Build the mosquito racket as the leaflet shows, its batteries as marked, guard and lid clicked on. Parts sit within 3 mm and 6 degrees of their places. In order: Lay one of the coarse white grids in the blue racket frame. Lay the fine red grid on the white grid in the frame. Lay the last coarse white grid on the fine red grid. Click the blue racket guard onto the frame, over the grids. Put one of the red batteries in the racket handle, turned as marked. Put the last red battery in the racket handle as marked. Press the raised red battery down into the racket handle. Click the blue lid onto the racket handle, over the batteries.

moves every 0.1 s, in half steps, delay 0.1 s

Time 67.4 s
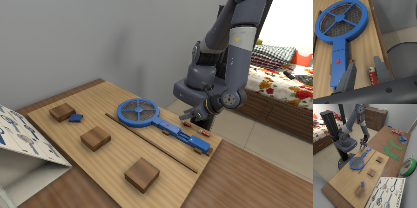C535 R537616394439569540555500583038e571494395

R518512496
hold
hold
R498510502500504498500
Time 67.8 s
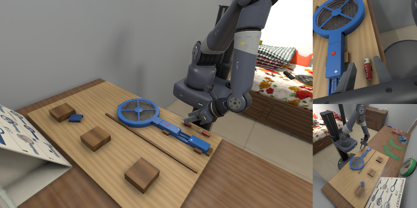C535 R542618392440569540555500583038e575496393

R498522504498508498500
R496526504498510500500
R496522504500508500500
R498518504
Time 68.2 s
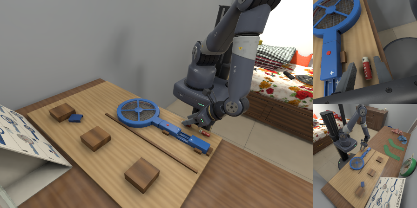C535 R542623393443570543560500580038e574499390

R498512502
hold
hold
R500500502500500500462
hold
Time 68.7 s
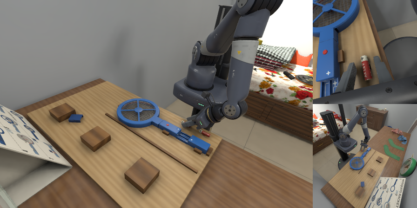C535 R542625393443570544561500580038e574501388

hold
hold
hold
hold
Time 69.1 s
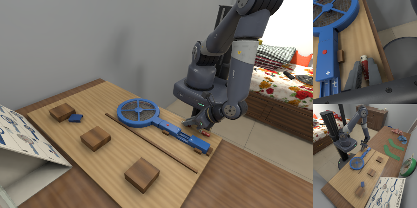C535 R542625393443570544561500580013e574502388

hold
hold
R500486502
R498474502498504500500
R498470498494526498500
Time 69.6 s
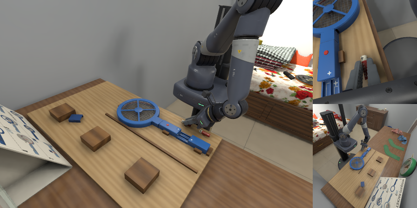C535 R542623393443570544561500579012e574501389

R498472494488550494500
R498478488484570494500
R498482484482582494500
R498488482484588496500
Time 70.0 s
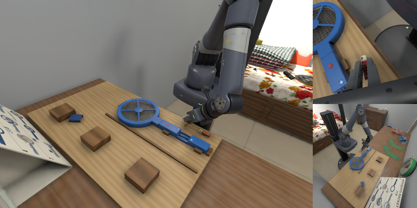C535 R542618391466576555588504548012e565496393

R498490482484592496500
R500492482486592496500
R499494480488590498500
R499494480490592498500
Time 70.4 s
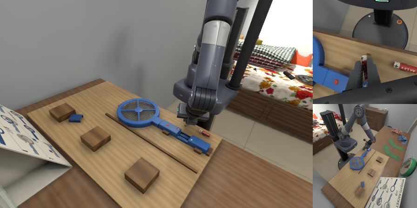C535 R541616387503582557599504490012e551495396

R499496480492590498500
R497496478494592498500
R497496478494592498500
R497496476496594496500
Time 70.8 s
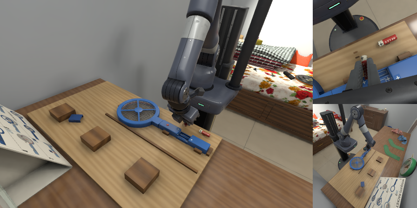C535 R541615381540585533564500423012e540494402

R497496476498592494500
R495498474498592492500
R493498472498592492500
R489500470500588490500
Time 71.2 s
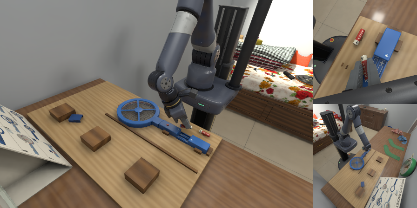C535 R540615375555583497498497400012e533491409

R489502470500582488500
R489508476500566490500
R492512482500548494500
R496508492500524496500
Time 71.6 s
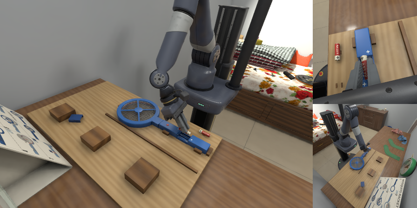C535 R538616370552579468448500414012e530491413

R500502498
hold
hold
hold
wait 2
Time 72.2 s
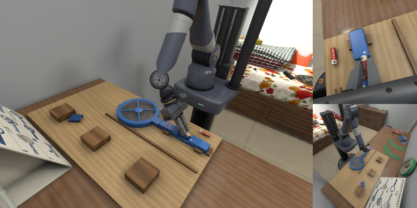C535 R537617369550578463440501420012e529491413

R502498502
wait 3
R498506500500502502500
R498514500
R500512498
R502504498498502500500
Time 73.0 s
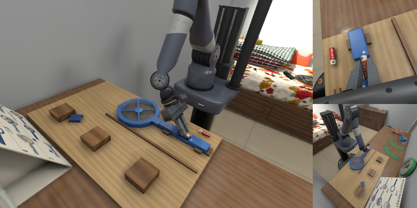C535 R537619368549579463439500421012e528492412

R502504500496502496500
R500506502494500492500
R498508502490500488500
R500508502488500486500
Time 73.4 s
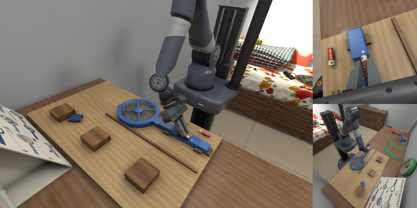C535 R537620368551576460439500421012e526494411

R498508502492500490500
R498512502498500494500
R500516502500500498500
R500520502
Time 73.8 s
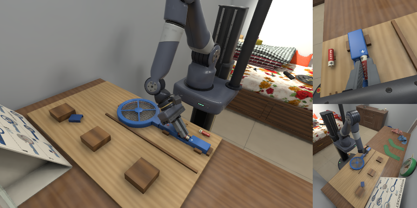C535 R537621368556570455439499421012e520498410

R500520500
R500518500
R500508500
R500498500502500502510
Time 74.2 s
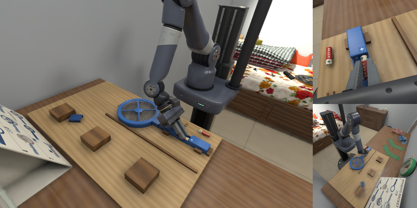C535 R537624368557569455439500421012e519501409

R500496500500500502507
R500496500500500502500
hold
hold
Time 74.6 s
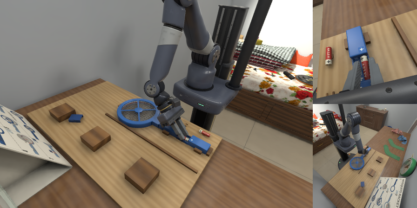C535 R537623368557569455439500421019e519500409

R500500502
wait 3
R502482502
R504466502
R514460510
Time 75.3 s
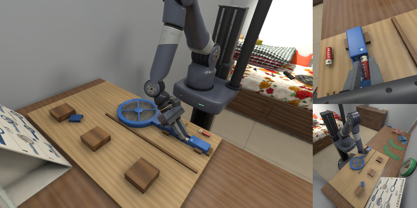C535 R537622368557570456439500421019e520499409

R531466519500498500519
R553476533
R567490540500498500500
R571502542
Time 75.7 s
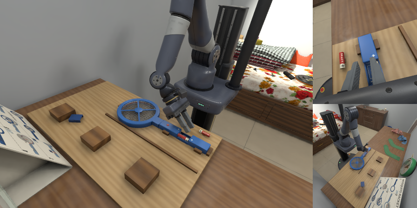C535 R544615372557570456439500421027e527492414

R565510538500498500500
R549516525
R532518513500498498500
R516512506
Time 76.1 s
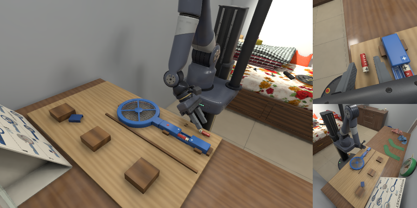C535 R557617379557570457440499420038e530491412

hold
R500500502
hold
R500502500
R506510494
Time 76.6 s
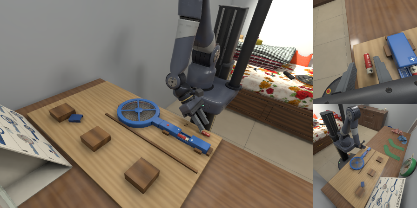C535 R560619380558569457440500420038e529493409

R510520490500502500500
R510524490
R508522492500502502500
R506516496
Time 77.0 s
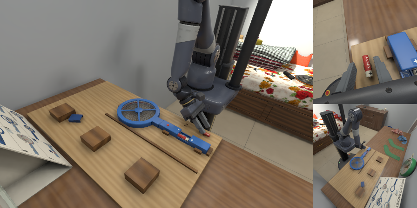C535 R561623378557569457440500420038e529497405

R502510498
hold
R500502502
R500500502500500500462
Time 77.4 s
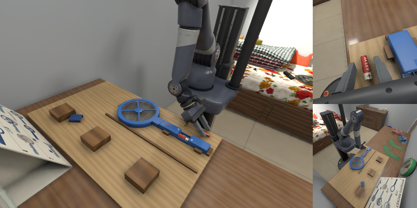C535 R562625377557570456439499420038e529499402

hold
hold
hold
hold
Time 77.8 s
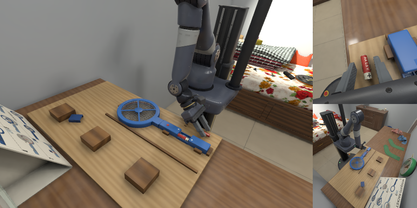C535 R562625377557570456439500421038e529499402

hold
hold
hold
hold
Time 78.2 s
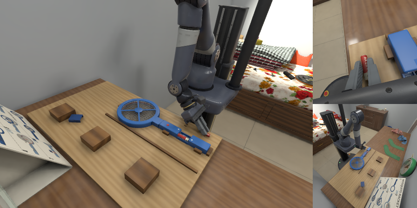C535 R562625377557570456439500420012e529499402

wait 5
R498500500
hold
hold
R498488500
R496474500
R488466500
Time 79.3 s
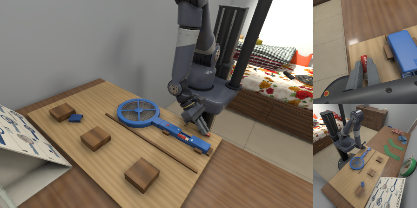C535 R562624377557570456439500420011e529498403

R476462497502500504500
R452466489506500508500
R434474484508500510500
R427484482508500510500
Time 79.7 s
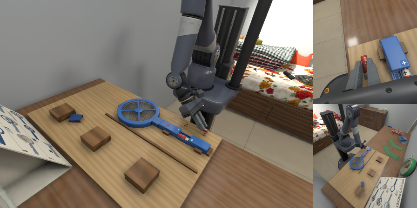C535 R556617376555573458439499420011e533490411

R434496484508500510500
R448508487506500508500
R468514493
R486510496500500502500
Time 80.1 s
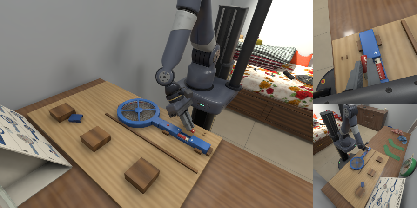C535 R543615372550578462440500420011e531489415

hold
hold
hold
hold
R500506502
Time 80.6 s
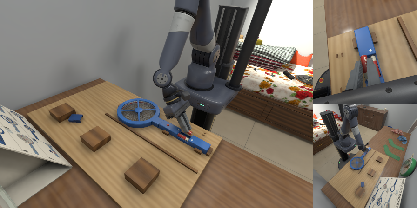C535 R540617371549579463440500420011e530490414

R502512502
R504508500
R504504500
R502504500496500496500
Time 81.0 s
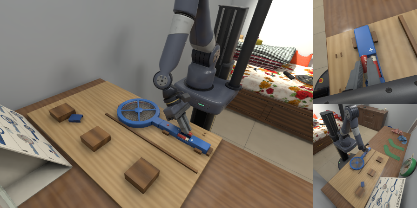C535 R540619371549579463440500420011e529491412

R500506500494500492500
R498508502492500488500
R498508502490500486500
R498508502492500488500
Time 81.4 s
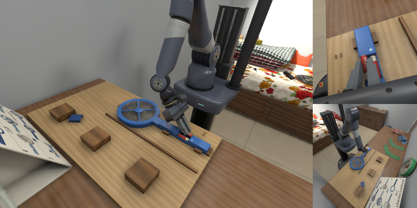C535 R540621371554573459440500420011e525494411

R500510502494500494500
R500514502
R500516502
R500518502
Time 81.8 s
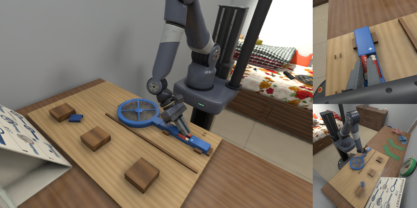C535 R540622371557569456440499420011e520498410

R500520502
R500508500
R500500500506500502510
R500498502506500502508
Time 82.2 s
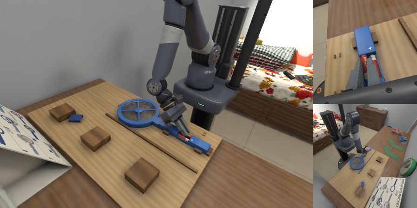C535 R540622372558568455440499420011e519499410

hold
hold
hold
hold
R502484500
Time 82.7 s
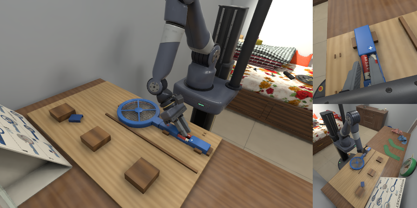C535 R540622372557570457440500420019e520498410

R502470500500500502500
R500476502506500510500
R498490502517500522489
R496496500525500531500
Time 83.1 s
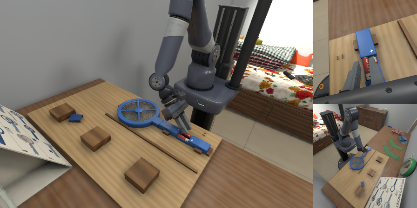C535 R540618371555572458440500420019e525494413

R496498500529500537500
R494500500531500541500
R492502498531500541500
R492504498529502539500
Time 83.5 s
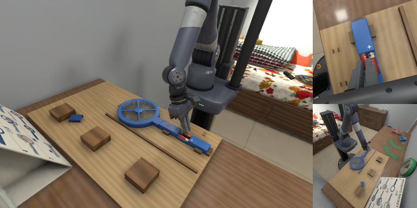C535 R539618371529593478440500420007e539486414

R494504500529502539500
R494506500523502533500
R494508500517502526500
R496514502510502514500
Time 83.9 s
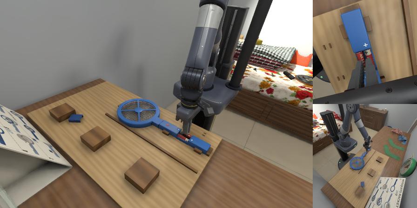C535 R538619371504600497439499421007e549485411

R498518502
R498522502
R498520502
R498520504
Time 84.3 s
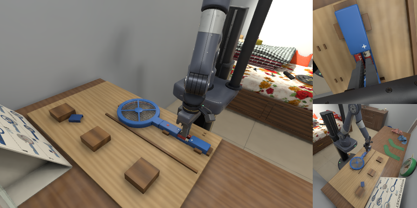C535 R538623370500600500439499421007e550487406

R500520504
hold
R500518504
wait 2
R500496504
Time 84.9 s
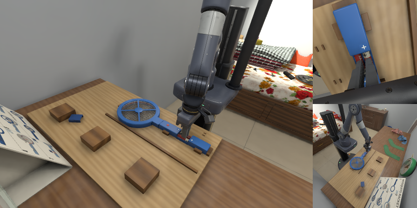C535 R538624370499600499439499421006e550488405

R496476504500498500500
R478462509500488502500
R458462513500476506540
R431470520502456512540
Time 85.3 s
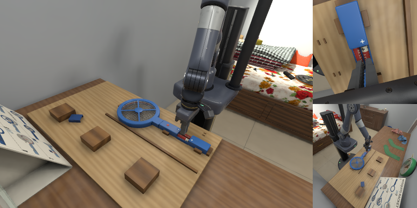C535 R535619371498600500444499417007e550486409

R411478524504438518540
R401486527509424522539
R403490527513416524500
R407494526517412524500
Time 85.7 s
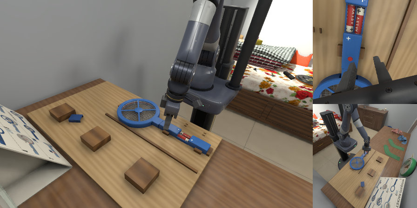C535 R515615376485599500489499401041e546484415

R411496526521410523500
R413498524525408525500
R415498524529410525500
R419498522533412523500
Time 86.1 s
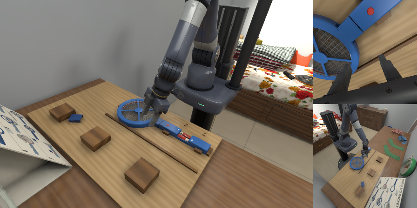C535 R498614381470595500546515412058e540484417

R421498520535414523500
R420498518539416523500
R418498516543416523500
R418496514545420521500
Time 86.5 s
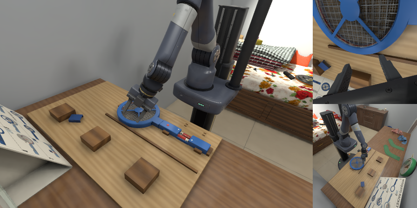C535 R478614386453588500585546473058e534487417

R420498514549422521500
R418498512551422521500
R418498512553424519500
R414498512555426519500
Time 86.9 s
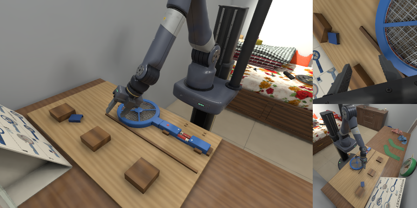C535 R460613389440580499572554542058e526491417

R412500512557428519500
R406504512560430516500
R402508511558434516500
R404510511552442515500
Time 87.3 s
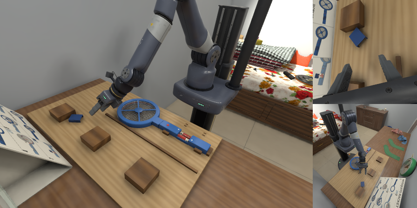C535 R440614392432573499530530591058e517496417

R410514512544452511500
R430516510530468507500
R452518507518482506500
R478510503508492504500
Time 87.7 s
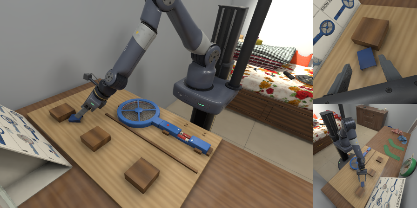C535 R422618394427569497499502600058e506505419

R494502500
R500498500
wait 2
R494502500
R486506500
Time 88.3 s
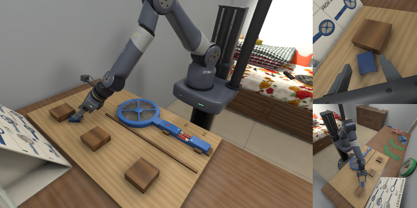C535 R420619394427568497496500600058e504507419

R486510500500502500500
R492514500
R498520500
R500522500
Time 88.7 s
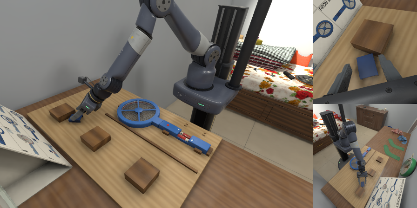C535 R418621394427568498497500600058e502510418

R500518500
R500512500
R500504502
R502500502
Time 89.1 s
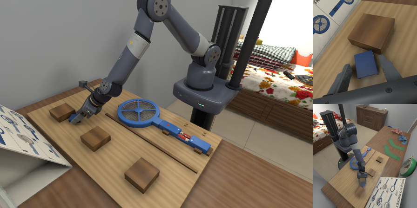C535 R418626394427568498497500600058e500513417

hold
R502498500500500500460
R500498500500500500460
R500498502500500500460
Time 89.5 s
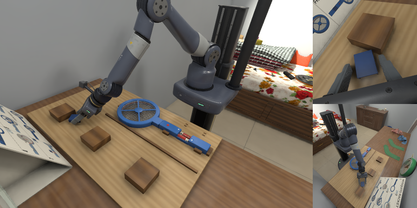C535 R418626394427568498497500600054e500513417

R502498502500500500460
R502500502500500500490
R502500500500500500490
R500498500500500500490
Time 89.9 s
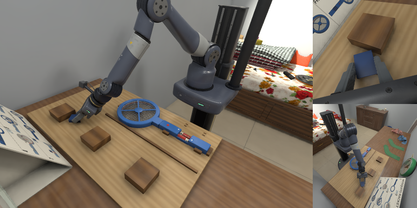C535 R418626394427568498497500600039e500513417

hold
hold
R502500502
hold
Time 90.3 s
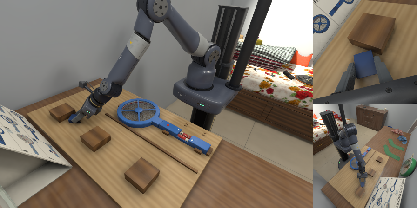C535 R417626394427568498497500600039e500513417

hold
hold
R502486502
R502474502
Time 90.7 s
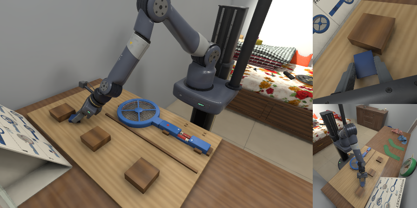C535 R418626394427568498497500600039e500513417

R500462502
R504458500
R526462495498502500500
R552472491498504498500
